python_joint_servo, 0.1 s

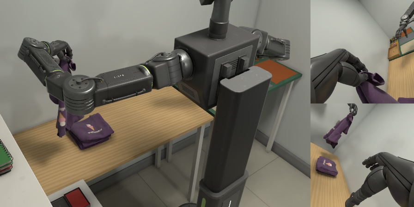R joints -12 67 -17 124 117 -19 -67, 399 -177 333, 32 47 -82, 46 68 57, 81, tips 13 -10 103, 18 89 104, 4 90 105, -11 90 102, -23 88 85. L joints 70 90 -63 90 150 -68 -72, 456 390 544, 22 -42 -88, -41 78 -47, 0, tips 12 -36 103, 18 -48 105, 3 -48 105, -11 -44 102, -23 -45 91. Torso joints 939. Base. Camera -652 846 1181, 62 -51 -59, -62 -79 3
right.servo_j([-0.202, 1.176, -0.305, 2.163, 2.045, -0.334, -1.170])
right.gripper.move(0.081)
right.move_thumb(0.013, -0.010, 0.103)
right.move_index(0.018, 0.089, 0.104)
right.move_middle(0.004, 0.090, 0.105)
right.move_ring(-0.011, 0.090, 0.102)
right.move_little(-0.023, 0.088, 0.085)
left.servo_j([1.215, 1.570, -1.107, 1.569, 2.622, -1.193, -1.252])
left.gripper.move(0.000)
left.move_thumb(0.012, -0.036, 0.103)
left.move_index(0.018, -0.048, 0.105)
left.move_middle(0.003, -0.048, 0.105)
left.move_ring(-0.011, -0.044, 0.102)
left.move_little(-0.023, -0.045, 0.091)
torso.move(0.939)
base.move(0.000, 0.000, 0.000)

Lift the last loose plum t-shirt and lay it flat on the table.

right.servo_j([-0.186, 1.176, -0.318, 2.160, 2.037, -0.333, -1.160])
right.move_thumb(0.014, -0.010, 0.104)
right.move_little(-0.023, 0.088, 0.086)
left.servo_j([1.215, 1.564, -1.107, 1.558, 2.620, -1.196, -1.254])
left.move_thumb(0.015, -0.052, 0.096)
left.move_index(0.017, -0.037, 0.101)
left.move_middle(0.004, -0.044, 0.103)
left.move_ring(-0.011, -0.043, 0.102)
left.move_little(-0.023, -0.046, 0.091)
base.move(-0.040, -0.034, -0.015)
